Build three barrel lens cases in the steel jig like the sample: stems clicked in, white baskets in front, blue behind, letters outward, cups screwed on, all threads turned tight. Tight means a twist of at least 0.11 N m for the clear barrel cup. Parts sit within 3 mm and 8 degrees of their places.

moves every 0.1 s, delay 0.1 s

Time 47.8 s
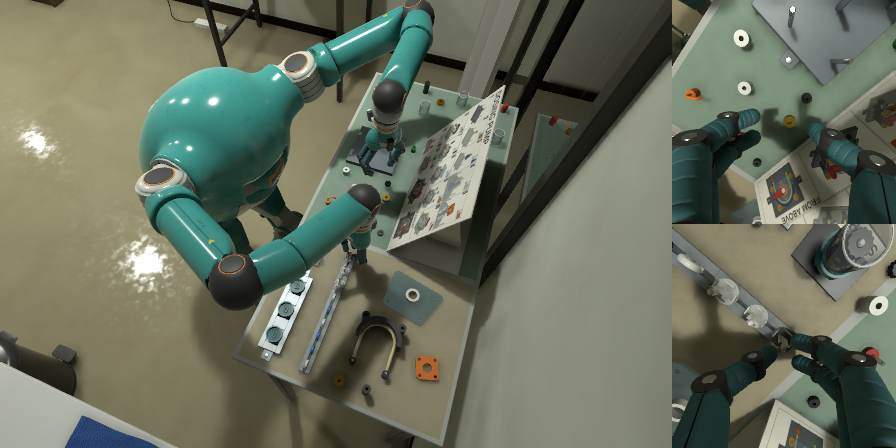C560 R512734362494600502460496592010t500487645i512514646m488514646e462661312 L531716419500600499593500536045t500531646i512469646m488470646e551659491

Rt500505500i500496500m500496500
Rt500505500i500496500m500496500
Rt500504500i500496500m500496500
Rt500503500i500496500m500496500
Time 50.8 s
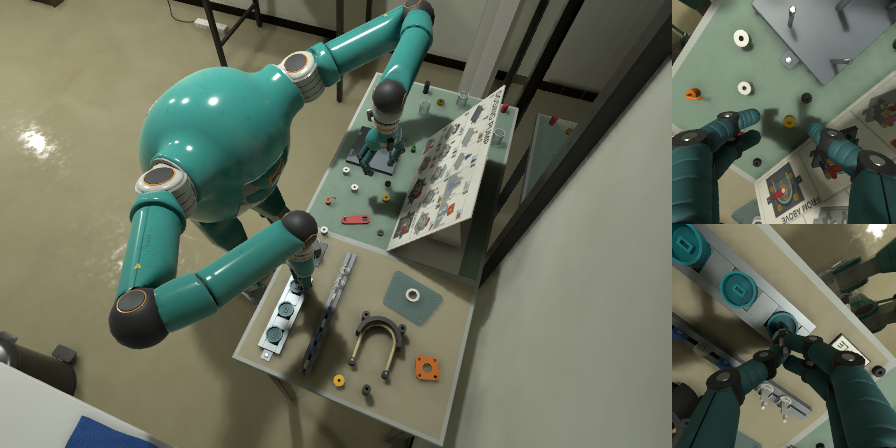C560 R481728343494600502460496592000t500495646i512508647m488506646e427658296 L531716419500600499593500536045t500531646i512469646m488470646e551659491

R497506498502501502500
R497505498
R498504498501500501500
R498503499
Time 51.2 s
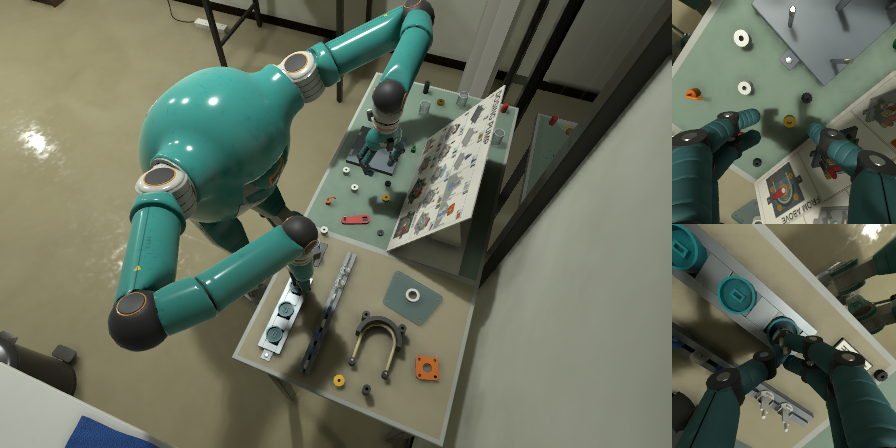C560 R480730342492600504461493592000t500495646i512508647m488506646e426660295 L531716419500600499593500536045t500531646i512469646m488470646e551659491

R499503499
R500503500
R500502500
R500502500
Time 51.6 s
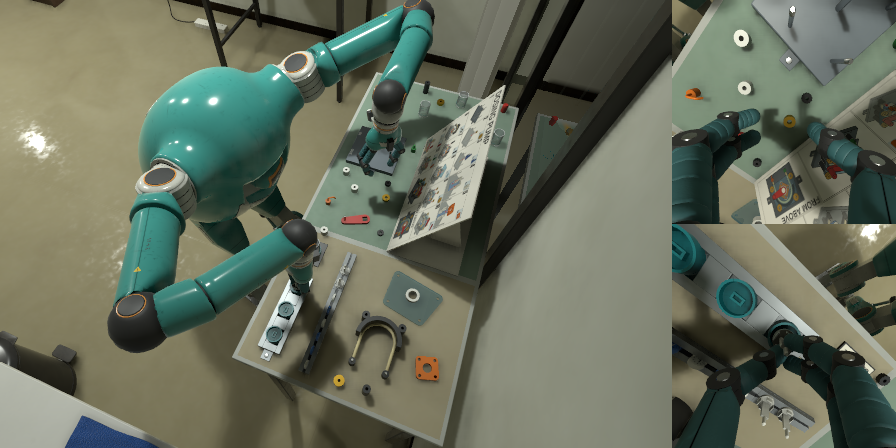C560 R479731342492600504461493592000t500495646i512508647m488506646e426660295 L531716419500600499593500536045t500531646i512469646m488470646e551659491

R500503500
R500503500
hold
hold
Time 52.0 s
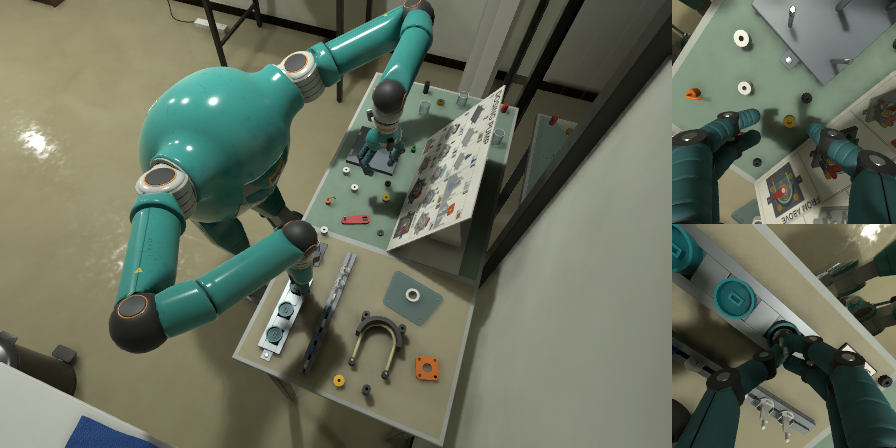C560 R479732341492600504461493592000t500495646i512508647m488506646e426661295 L531716419500600499593500536045t500531646i512469646m488470646e551659491

hold
R500503500e500496501
R500505500e501498501
R500505500
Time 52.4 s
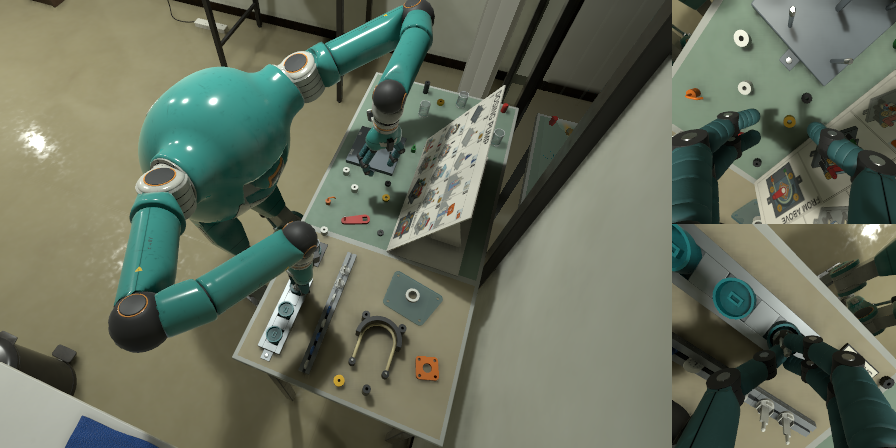C560 R479733341492600504461493592000t500496645i512508647m488506646e426660295 L531716419500600499593500536045t500531646i512469646m488470646e551659491

R500507500
R499508500i500495498
R499508501
R499508501
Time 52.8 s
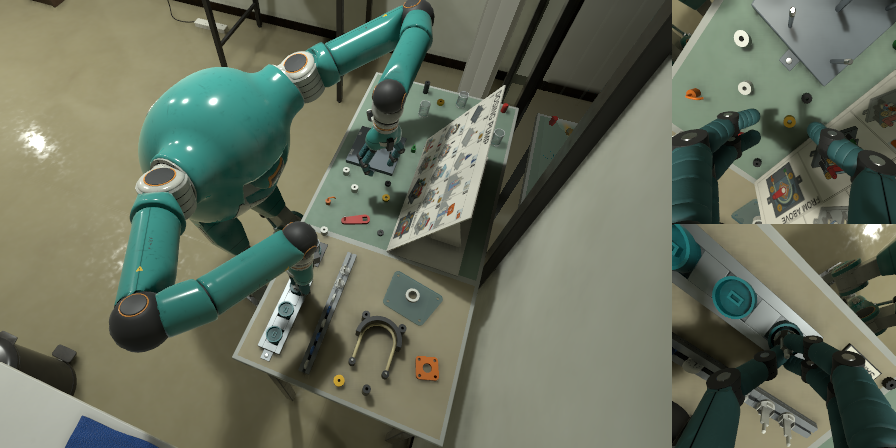C560 R479733341492600504461493592000t500496645i512508646m488506646e426660295 L531715419500600499593500536045t500531646i512469646m488470646e551659491

R499509501t500502499i500497499
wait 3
R499507501i500497500 Lt500495500i500504500m500504500
R499505501t500501500i500499500 Li500505500m500505500
R499504500t500499500i500501500m500501500 Lt500495500m500505500
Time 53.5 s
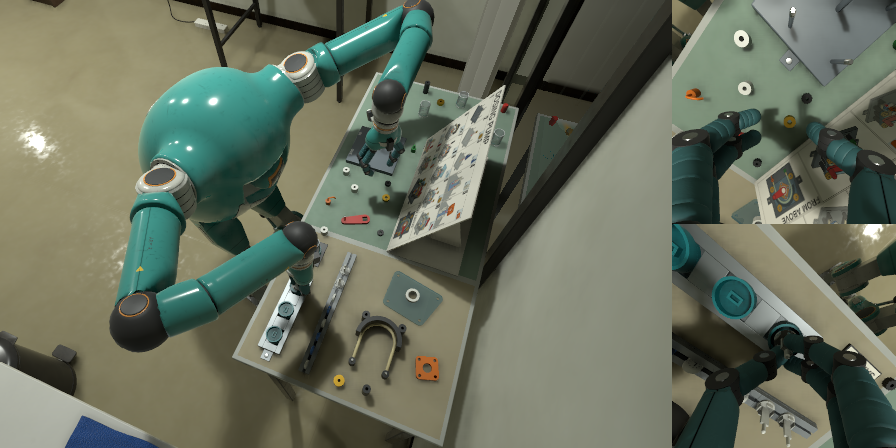C560 R479734341492600504461493592000t500496644i512508646m488506646e426660295 L531716419500600499593500536039t500528646i512472646m488472646e551659491

R499503500t500498500i500502500m500503500 Lt500496500i500505500m500505500
R499502501t500496500i500504500m500504500 Lt500497499i500501500m500501500
R500500501t500495501i500505500m500505500 Lt500493498i500505499m500504499
R500494500t500484501i500513500m500511500 Lt500498500i500501500m500501500
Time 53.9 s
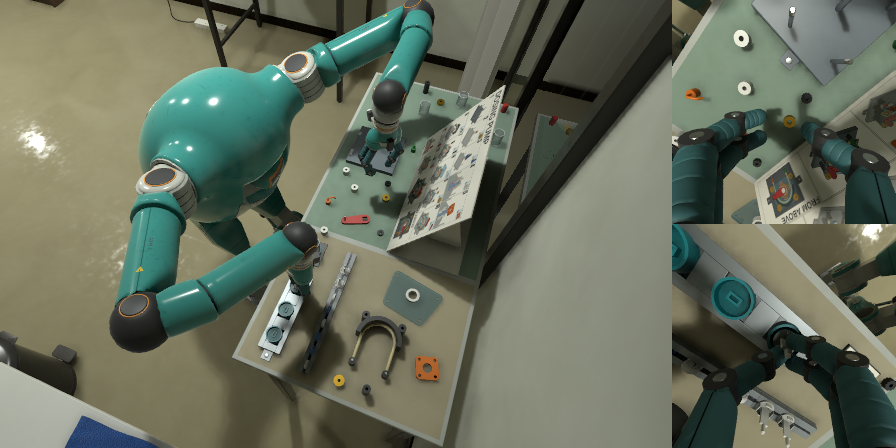C560 R479733342492600504461493592000t500494644i512511646m488509646e426660295 L531716419500600499593500536030t500523645i512476646m488476646e551659491

R500486500t500482501i500509500 Lt500496499i500503499m500504499
R503477501t500489501i500505500 Lt500503501i500500501m500500501
R508471503
R523474510t500501500 L500500500
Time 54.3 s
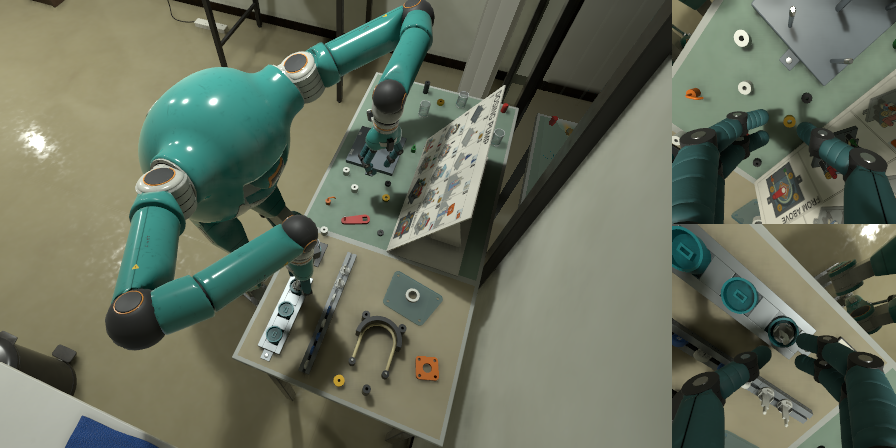C560 R481724342492600504461493592023t500479645i512520646m488519646e426657296 L531715419500600499593500536028t500523645i512477647m488477647e551659491

R538481515499500499500t500501500e537488514 Le499496500
R544491518e543493516
R543499517499500499500e543498518
R537508515499500499500e536504515
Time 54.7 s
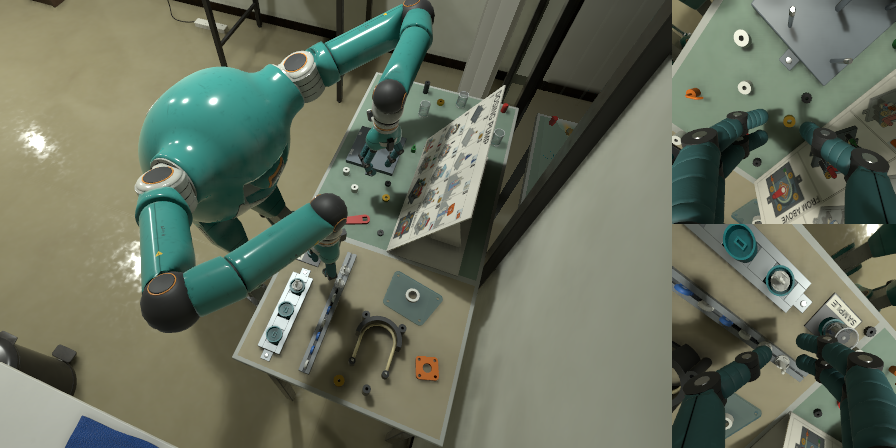C560 R499720349493600503461494592023t500480645i512520646m488519646e444654303 L531716419500600500593500536030t500524645i512477647m488477647e551658491

R530512512499500498500e529506513
R520516508e519507508
R512517504
R505514502
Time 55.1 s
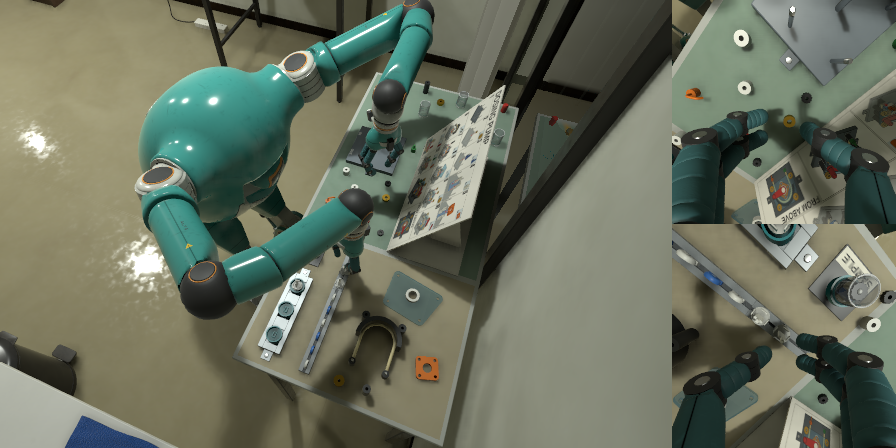C560 R508726353494600502461496592022t500480645i512520646m488519646e453657307 L531715419500600499593500536030t500524645i512477647m488477647e551658491

R502509501
R500505500
hold
hold
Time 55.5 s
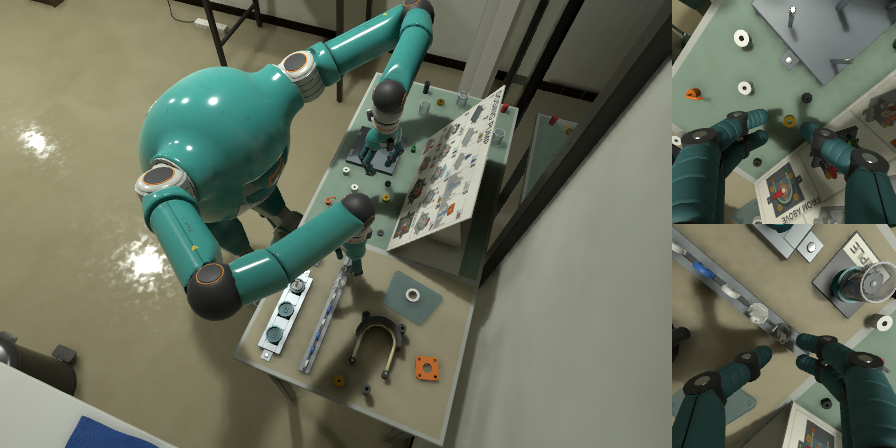C560 R509729353494600502461496592022t500480645i512520646m488519646e454659307 L531715419500600499593500536030t500524645i512477647m488477647e551658491

R500500500
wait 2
R500505500t500504500i500496500m500496500
R500511500
R500514500t500504500i500496500m500496500
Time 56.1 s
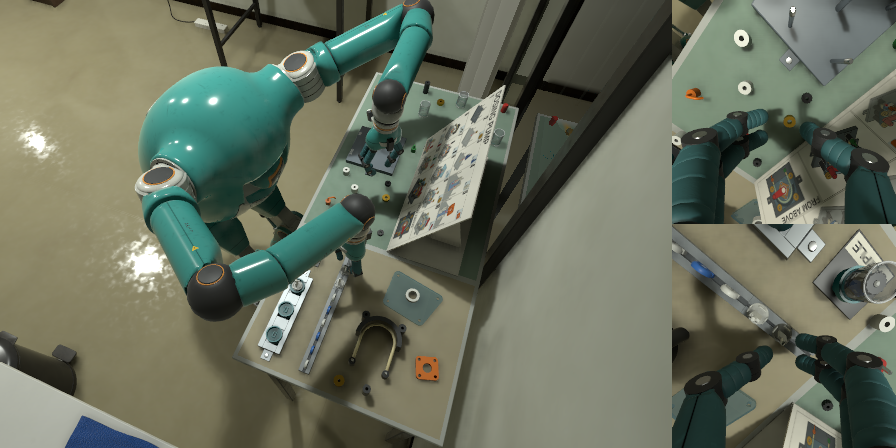C560 R509731353494600502461496592017t500482645i512517646m488517646e454660307 L531715419500600499593500536030t500524645i512477647m488477647e551658491

R500514500t500504500i500496500m500496500
R500511500t500504500i500496500m500496500
R500507500t500504500i500496500m500496500
Rt500504500i500496500m500495500
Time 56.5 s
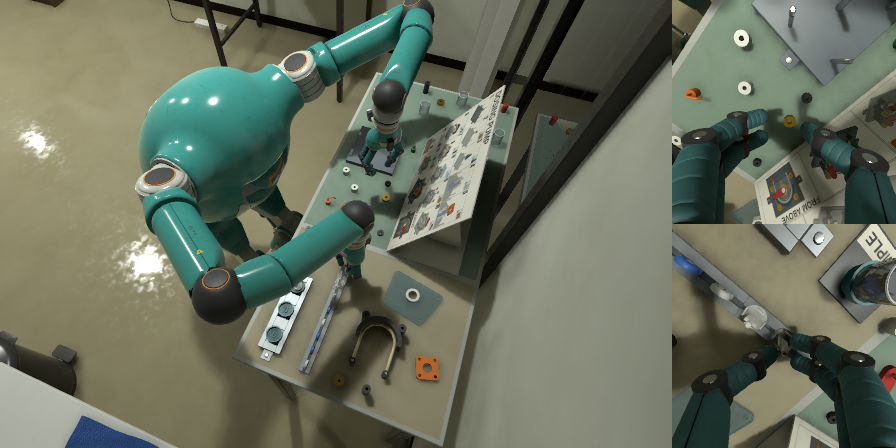C560 R509735353494600502461496592009t500487645i512513646m488512646e455662306 L531715419500600499593500536030t500524645i512477647m488477647e551658491

Rt500504500i500496500m500495500
Rt500504500i500496500m500495500
Rt500504500i500496500m500495500
Rt500504500i500496500m500496500
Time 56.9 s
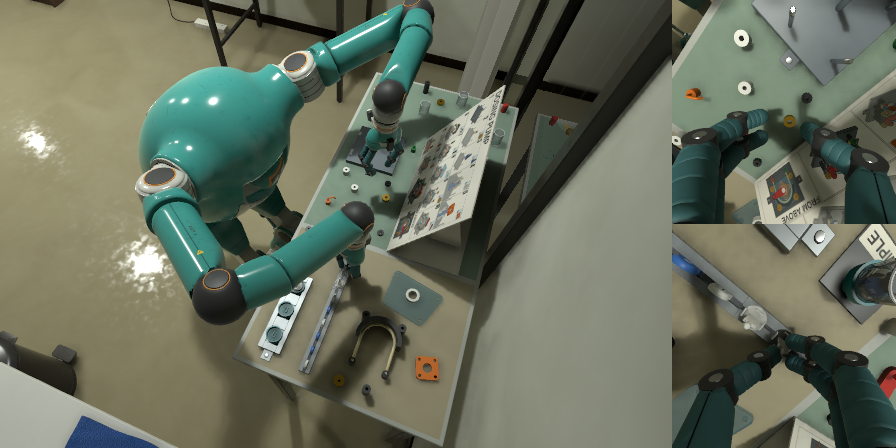C560 R509736353494600502461496592000t500492645i512508646m488507647e455662306 L531715419500600499593500536030t500524645i512477647m488477647e551658491

Rt500501500i500498500m500499500
R500499500t500502499i500498499m500498499
R500494500
R500486500t500503499i500497499m500498499
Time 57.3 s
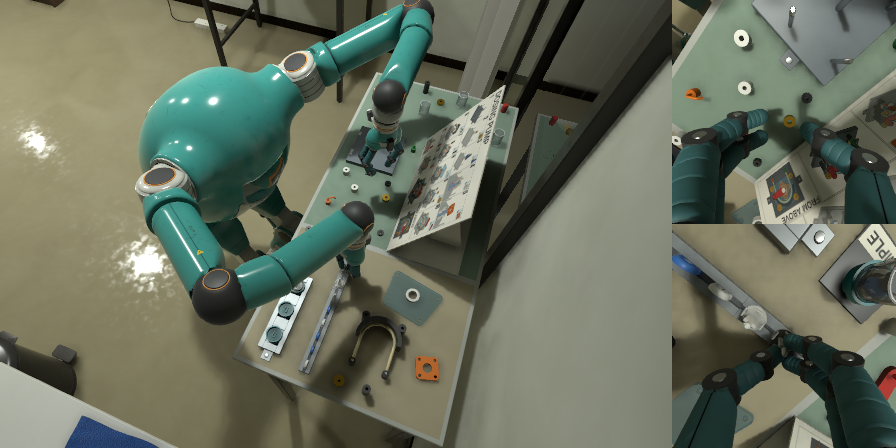C560 R509735353494600502461496592000t500493645i512507646m488505646e455662306 L531716419500600499593500536030t500524645i512477647m488477647e551658491

R499475499e494486501
R496466497e491482501
R486461490e480480496
R475462482e467482489
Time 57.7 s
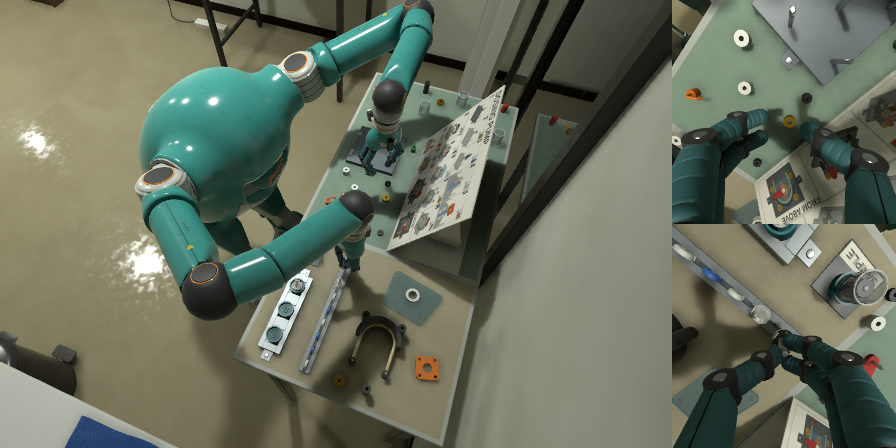C560 R506721351495600502461496592000t500493645i512507647m488504646e450655306 L531716419500600499593500536030t500524645i512477647m488477647e551658491

R463477473e456490483
R455493466
R452500464
R455502467
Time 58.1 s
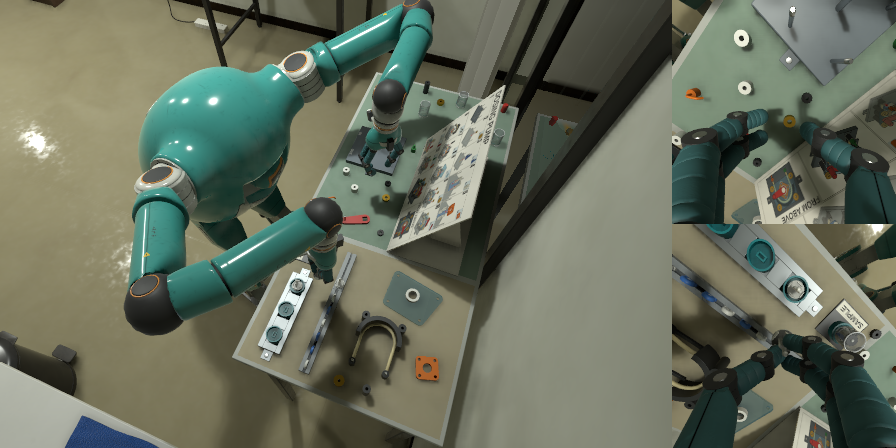C560 R488715337495600502461496592000t500493645i512507647m488504646e427654297 L531715419500600499593500536030t500524645i512477647m488477647e551658491

R464510473
R474519480
R485523488e484506498
R493523494
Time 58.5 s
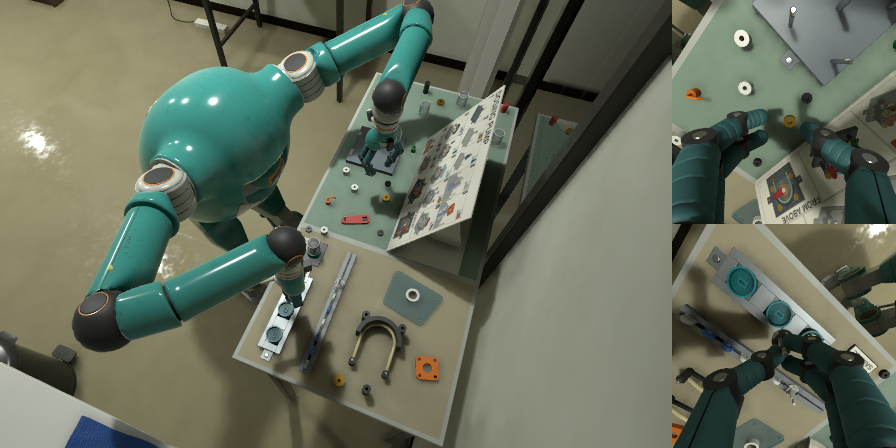C560 R476722328494600502461496592000t500493645i512507647m488504646e412658294 L531716419500600499593500536030t500524645i512477647m488477647e551658491

R498517498
R499512500
R500506500
hold
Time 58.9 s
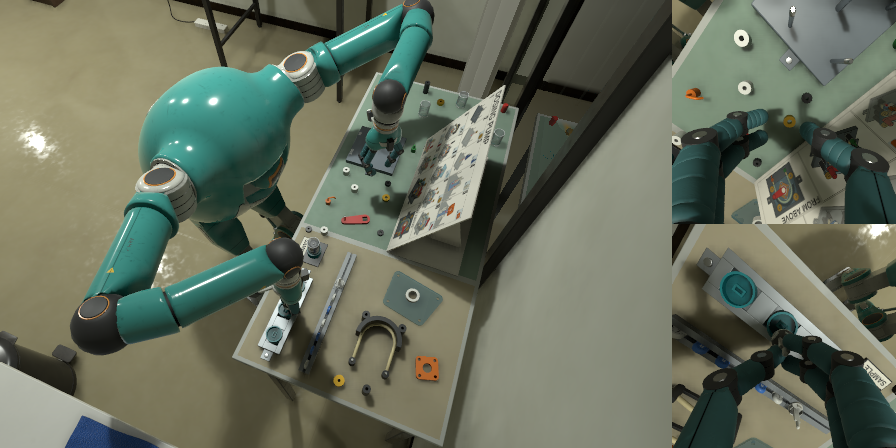C560 R475727328494600502461496592000t500493645i512507647m488504646e412659293 L531715419500600499593500536030t500524645i512477647m488477647e551658491

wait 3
R498502499
R497505498501500501500
R497506498
R497505499501500501500
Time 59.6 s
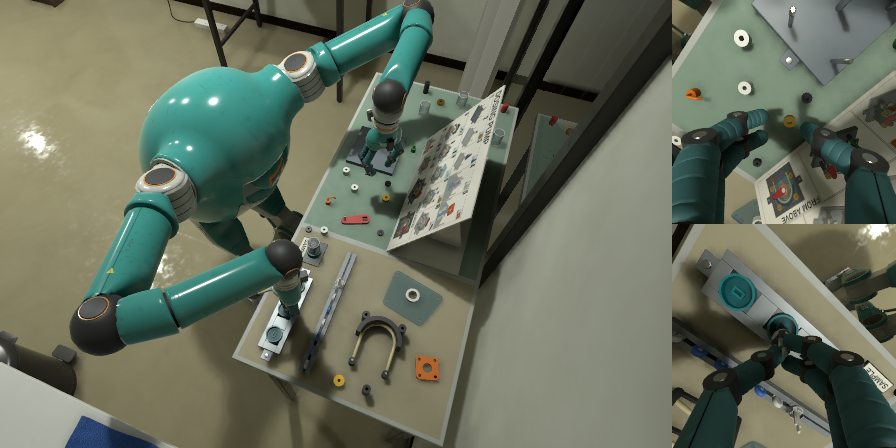C560 R474729327493600503461495592000t500493645i512507647m488504646e411660293 L531715419500600499593500536030t500524645i512477647m488477647e551658491

R497504499501500501500
R498504499
hold
R500502500
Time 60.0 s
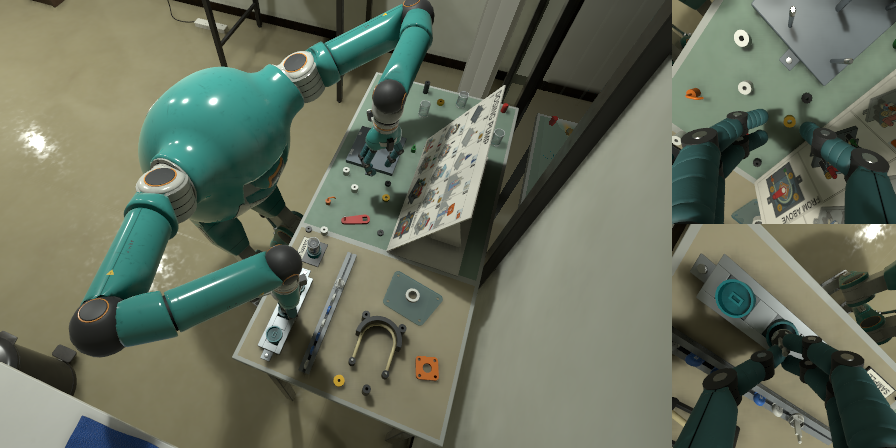C560 R473731327492600504461493592000t500493645i512507647m488504646e411661293 L531715419500600499593500536030t500524645i512477647m488477647e551658491

R500503500
R500503500
R500503500
R500503500
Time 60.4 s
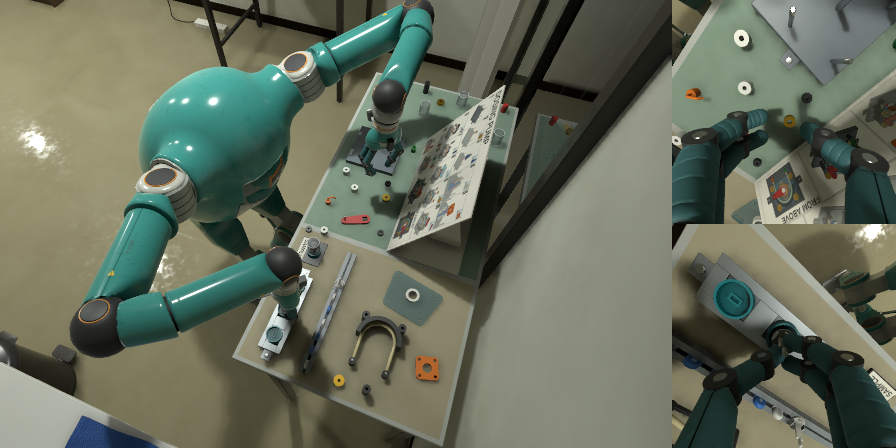C560 R473732327493600504461493592000t500493645i512507647m488504646e411661293 L531715419500600499593500536030t500524645i512477647m488477647e551658491

hold
hold
hold
R500502500
R500505500
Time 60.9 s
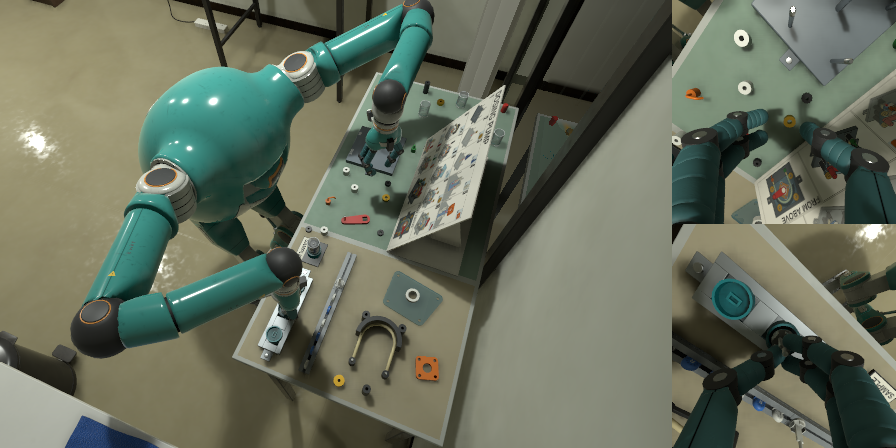C560 R473732327493600504461493592000t500493645i512507647m488504646e411662293 L531715419500600499593500536030t500524645i512477647m488477647e551658491

R500506500
R500506500
R500507500
R499508500
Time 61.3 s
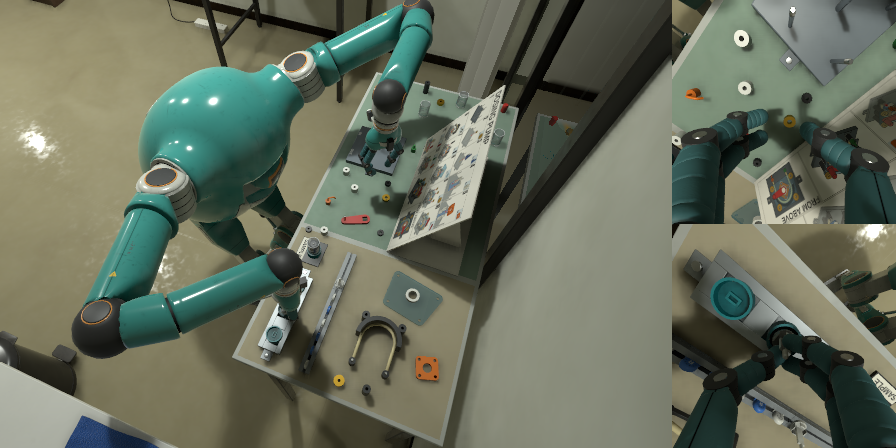C560 R473733327493600504461494592000t500495644i512507646m488504646e412662293 L531715419500600499593500536030t500524645i512477647m488477647e551658491

R499508500
R499508501
hold
hold
R499507500i500499500m500499500
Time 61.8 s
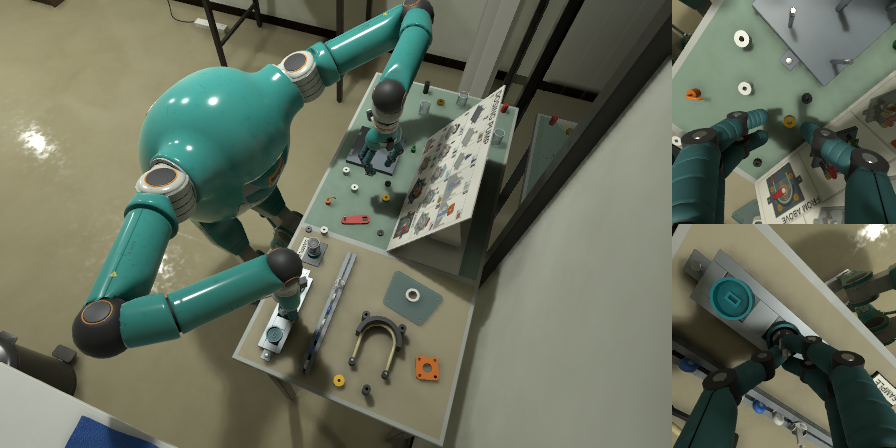C560 R473734327493600503461494592000t500495644i512507646m488505646e412662293 L531716419500600499593500536030t500524645i512477647m488477647e551658491

R499505500t500500501i500499500m500499500
R499504500t500498500i500502500m500502500
R499503500t500497500i500503500m500503500
R499502501t500495500i500504500m500504500
R500499500t500489501i500509500m500509500
R500492500t500484502i500511500m500511500
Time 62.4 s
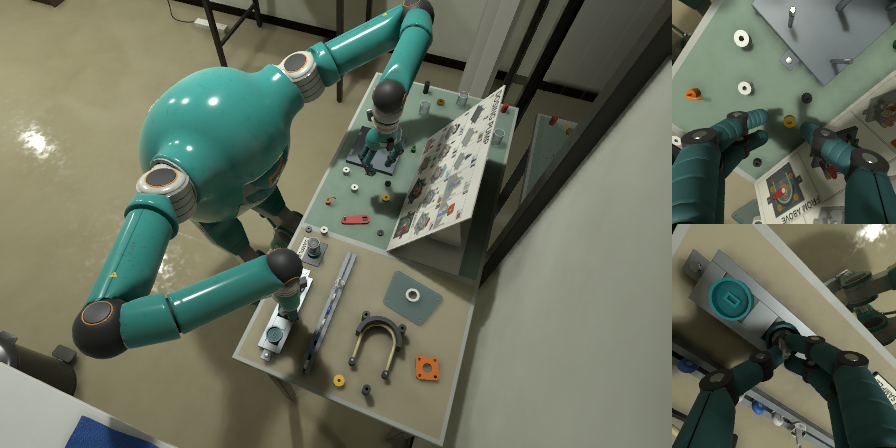C560 R473733327492600504461493592002t500491644i512511646m488509646e411662293 L531715419500600499593500536030t500524645i512477647m488477647e551658491

R502484501t500485502i500508501
R512478507t500494501m500506501
R524479513e527487505
R538486521t500502500
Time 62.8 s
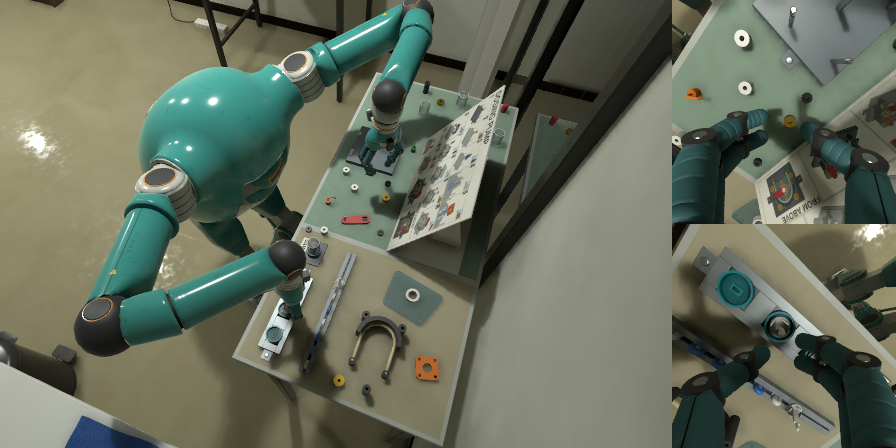C560 R478725330493600504461493592023t500479646i512519647m488518647e417659294 L531715419500600499593500536030t500524645i512477647m488477647e551658491

R548494526499500499500m500501500
R547500525
R541503522499500498500
R532506518
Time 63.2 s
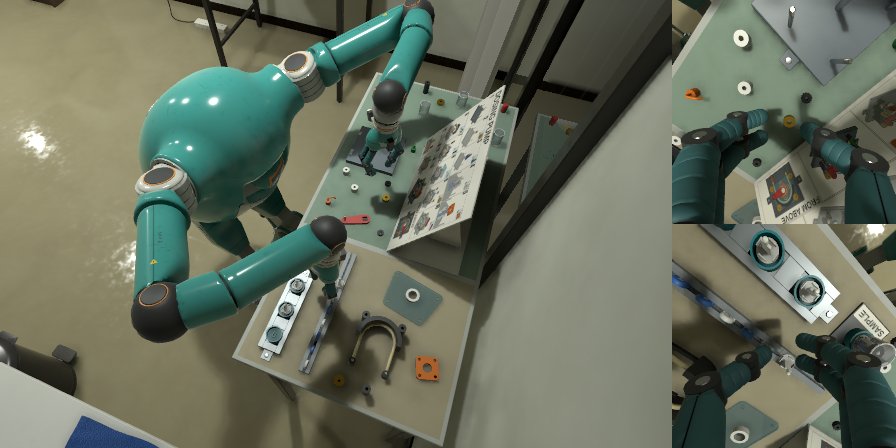C560 R498724340494600502461495592022t500480645i512519647m488519647e439658299 L531716419500600500593500536030t500524645i512477647m488477647e551658491

R524508513e524501510
R514509508
R507508504
R502506501
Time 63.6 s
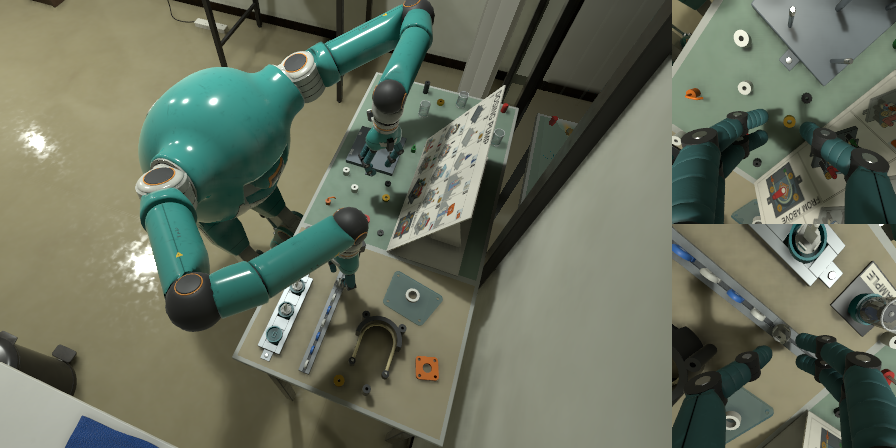C560 R505728345494600502461496592022t500480645i512519647m488519647e447659303 L531715419500600499593500536030t500524645i512477647m488477647e551658491

hold
hold
hold
hold
R500505500t500505500i500494500m500495500
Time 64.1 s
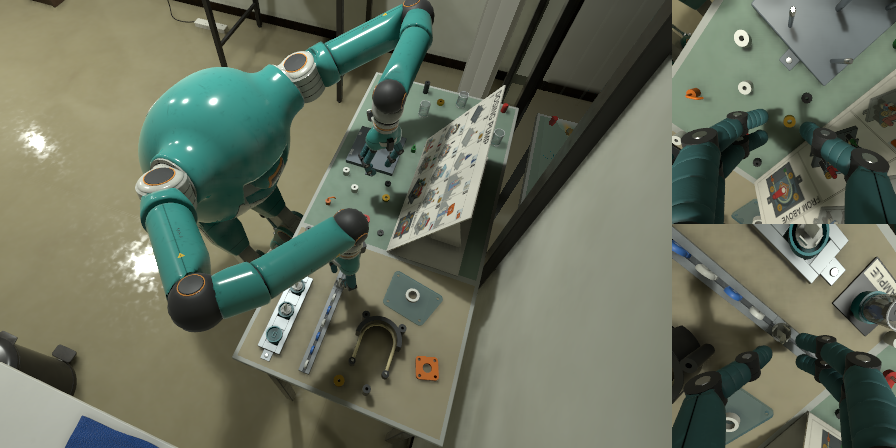C560 R505729345495600502461496592022t500480645i512519647m488519647e447659303 L531715419500600499593500536030t500524645i512477647m488477647e551658491

R500511500
R500514500t500505500i500494500m500495500
R501513499t500505500i500494500m500494500
R501510500t500505500i500494500m500494500
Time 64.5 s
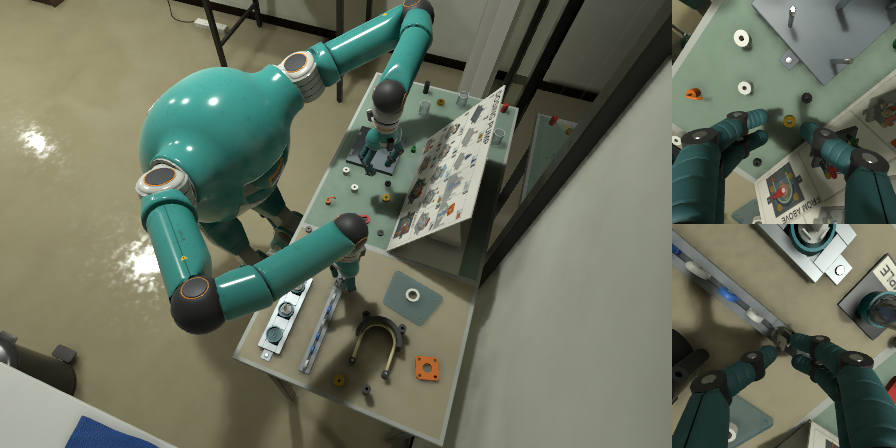C560 R505734344494600502461496592010t500486645i512513647m488513647e448662302 L531715419500600499593500536030t500524645i512477647m488477647e551658491

R500506500t500505500i500494500m500494500
R500503500t500505500i500494499m500494499
Rt500505500i500495499m500494499
R500500500t500501500i500498500m500499500
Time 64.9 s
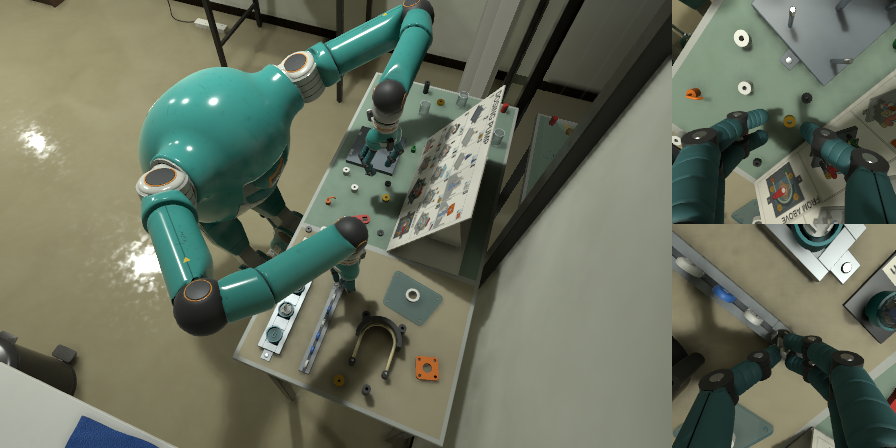C560 R505736344494600502461496592000t500492646i512506647m488506646e448663302 L531715419500600499593500536030t500524645i512477647m488477647e551658491

Rt500502499i500497499m500498500
Rm500499499
Rt500504498i500496498m500498499
R500499500t500503499
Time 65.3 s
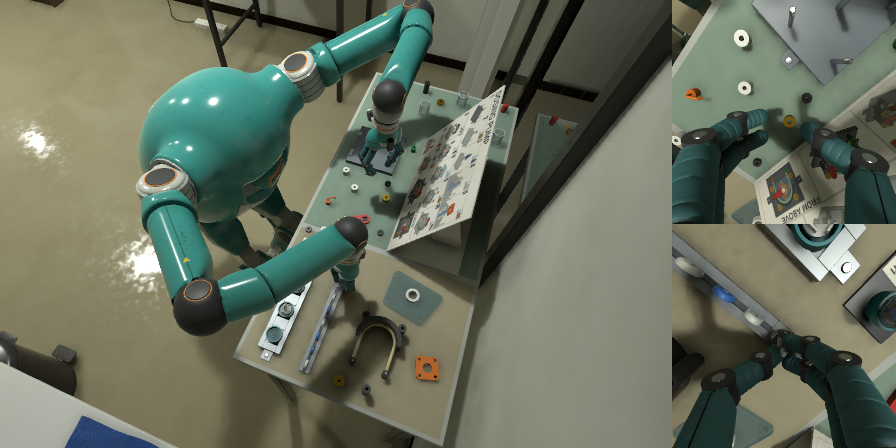C560 R505736344494600502461496592000t500492645i512506647m488504646e448663302 L531715419500600499593500536030t500524645i512477647m488477647e551658491

R500493500
R498485499
R492477493
R483474485e476485494
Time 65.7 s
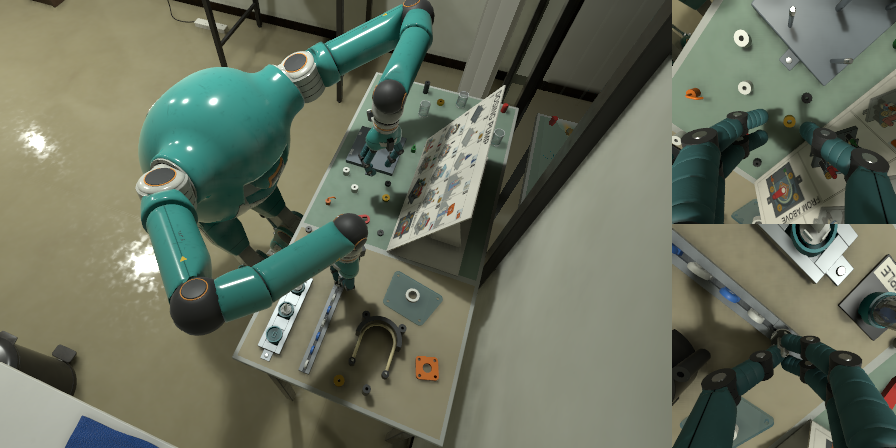C560 R504730343495600502461496592000t500493645i512506647m488504646e445660301 L531716419500600499593500536030t500524645i512477647m488477647e551658491

R470478474e461486489
R459485465
R454493461
R455499462499500501500
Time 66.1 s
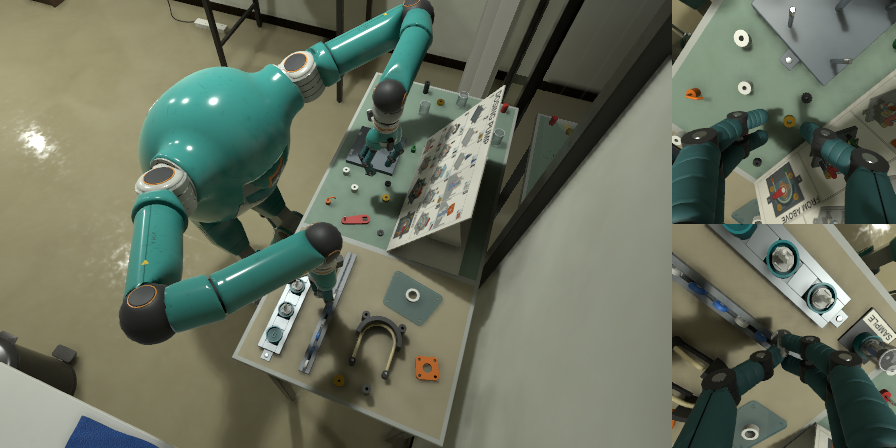C560 R488723329495600503461496592000t500493645i512506647m488504646e424658295 L531715419500600499593500536030t500524645i512477647m488477647e551658491

R460502466
R465504470
R473506477
R480509483
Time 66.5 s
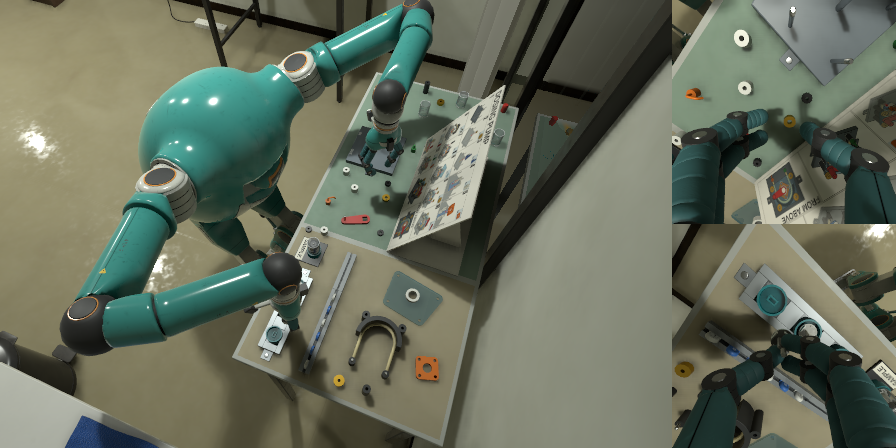C560 R473724316495600502461496592000t500493645i512506647m488504646e405660293 L531715419500600499593500536030t500524645i512477647m488477647e551658491

R488509489
R494508494
R498505498
hold
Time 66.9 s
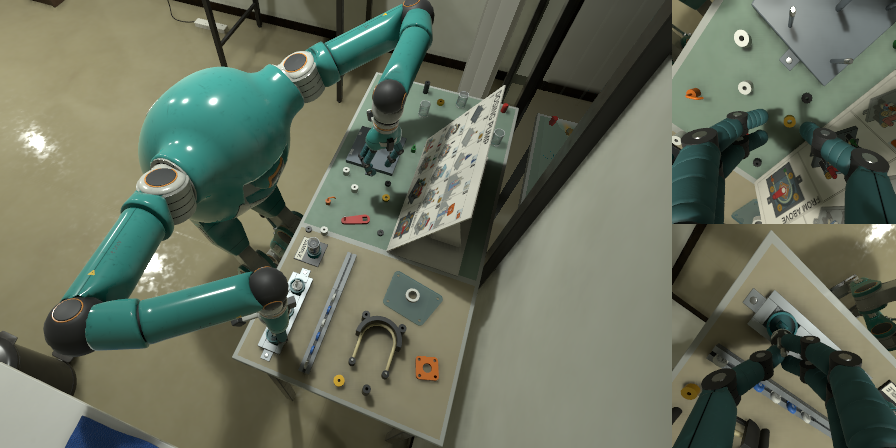C560 R469727313494600501461496592000t500493645i512506647m488504646e400662293 L531715419500600499593500536030t500524645i512477647m488477647e551658491

hold
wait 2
R499502499
R497505499501501500500
R496506498502501500500
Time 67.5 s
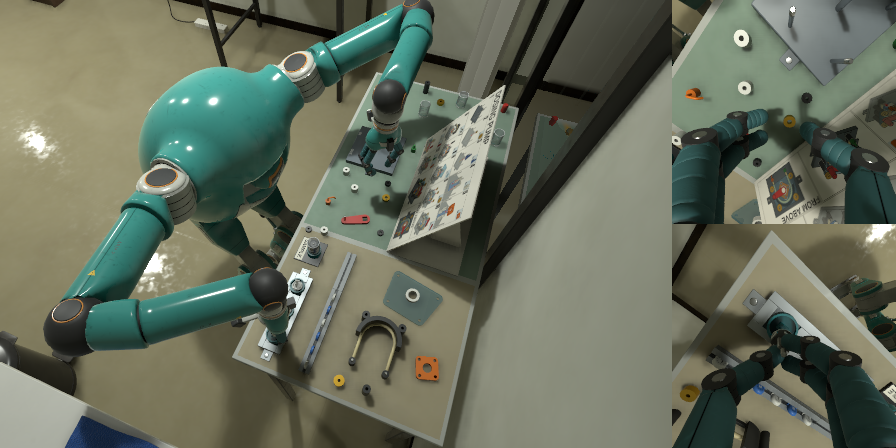C560 R468728312494600502461496592000t500493645i512506647m488504646e400662293 L531715419500600499593500536030t500524645i512477647m488477647e551658491

R497505498502501499500
R498504499
R498503500
R498503499
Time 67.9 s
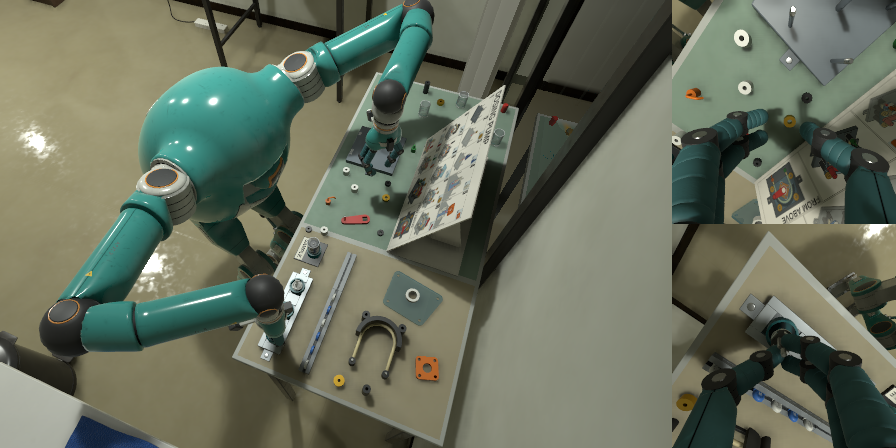C560 R467730312495600504462495592000t500493645i512506647m488504646e398663293 L531715419500600499593500536030t500524645i512477647m488477647e551658491

R499503499
R500503500
Re502496501
R500502500
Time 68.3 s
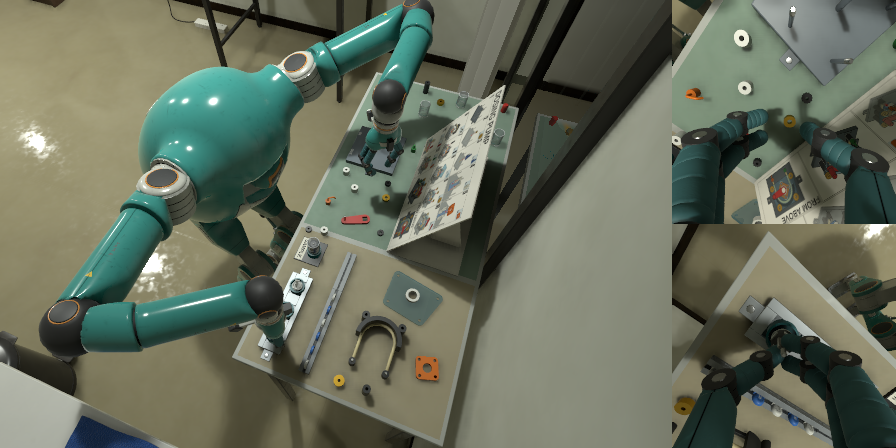C560 R467732312495600504462494592000t500493645i512506647m488504646e398662294 L531715419500600499593500536030t500524645i512477647m488477647e551658491

R501502500
R500503500
R500501500
hold
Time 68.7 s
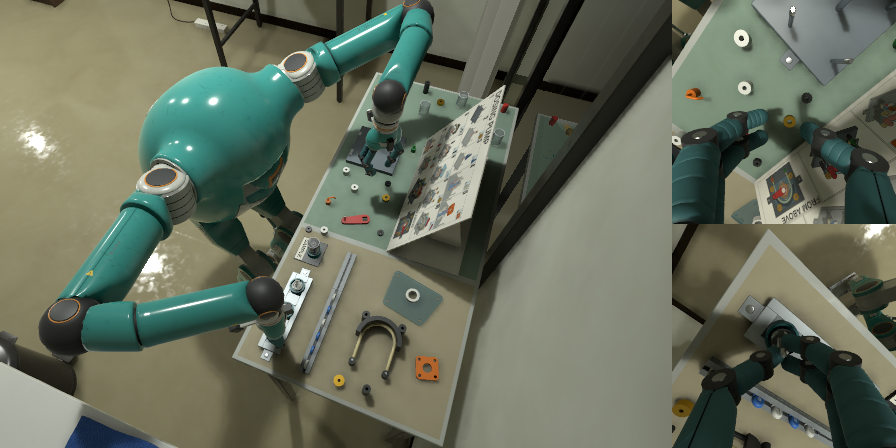C560 R467732312495600504462495592000t500493645i512506647m488504646e398662294 L531715419500600499593500536030t500524645i512477647m488477647e551658491

hold
R500502500
R500505500
R500506500
R500506500
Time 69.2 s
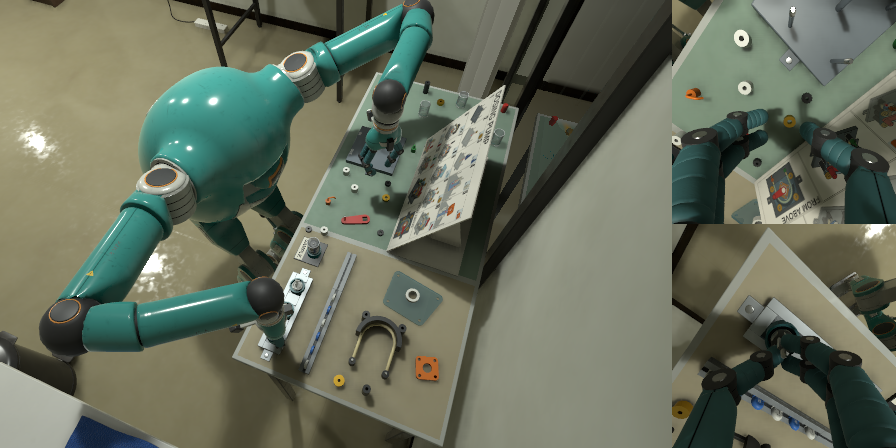C560 R467733312495600504462495592000t500493645i512505646m488504646e398662293 L531715419500600499593500536030t500524645i512477647m488477647e551658491

R499507500
R499508501
R499508501
R499508500
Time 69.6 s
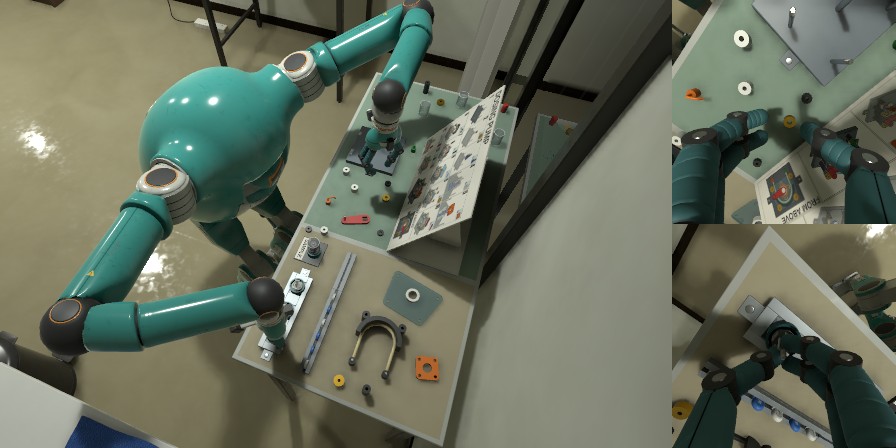C560 R467734312495600503462495592000t500494644i512505646m488504646e398663293 L531715419500600499593500536030t500524645i512477647m488477647e551658491

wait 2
R499507501i500498500
R499505501t500499500i500499500
R499503501t500498500i500502500m500502500
R499502501t500497500i500503500m500503500
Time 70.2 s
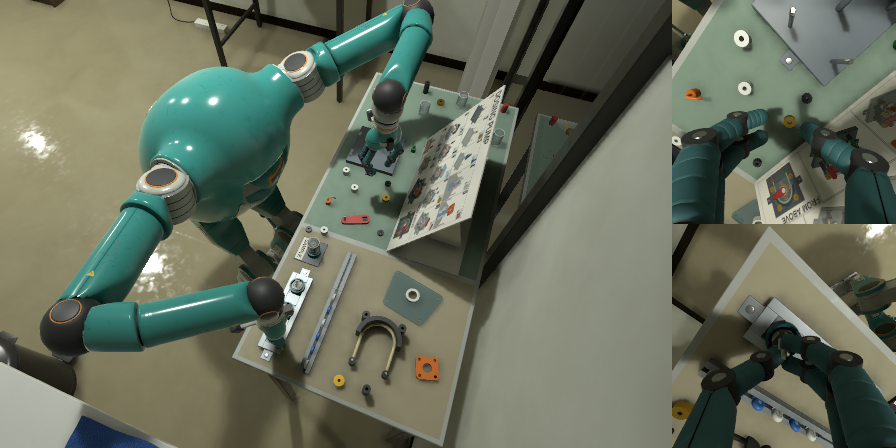C560 R467734312495600503462495592000t500493644i512506646m488504646e398663293 L531716419500600499593500536030t500524645i512477647m488477647e551658491

Rt500496500i500504500m500505500
R500499500t500491501i500509500m500509500
R500493500t500488502i500510501m500508501
R500485500i500507501m500507501
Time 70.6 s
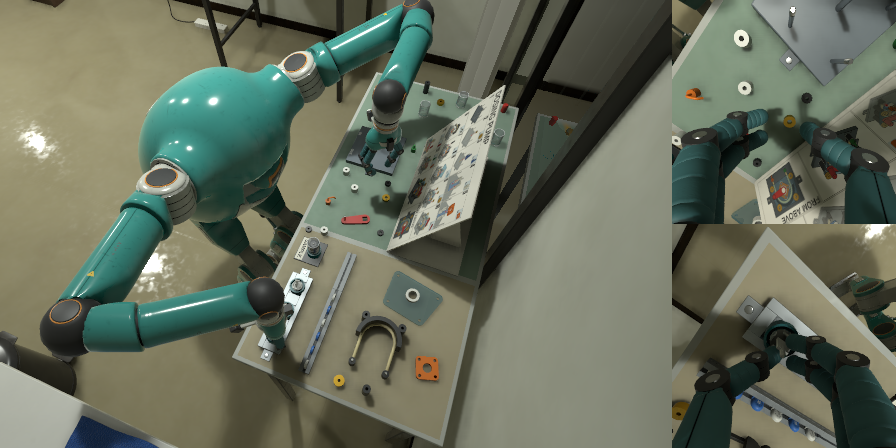C560 R467732312495600504462495592010t500486645i512513646m488512646e398662294 L531715419500600499593500536030t500524645i512477647m488477647e551658491

R501475501500502500500t500497501i500503501
R506469505500503500500
R520474514499506499500
R533483523499509499500t500501500
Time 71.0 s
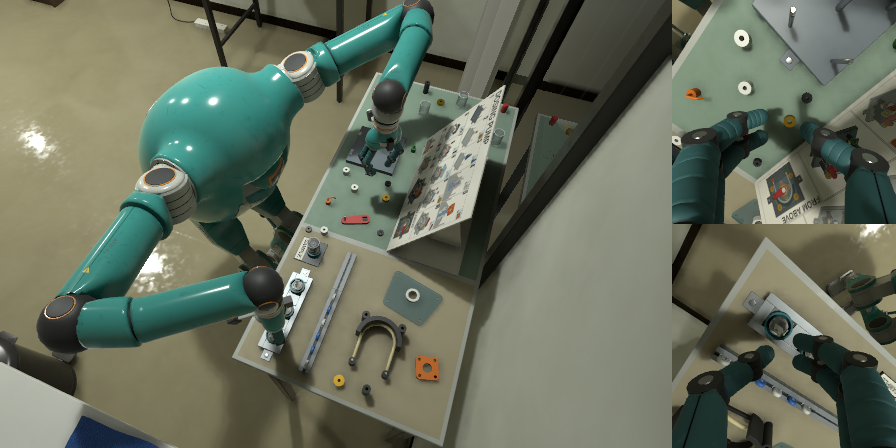C560 R471721315496600503467496594017t500482646i512517647m488516646e402660294 L531715419500600499593500536030t500524645i512477647m488477647e551658491

R540492528499512499500e547490501
R543497530499513498500e549490504
R541501529498512498500e548494506
R538504527498511498500e545496508
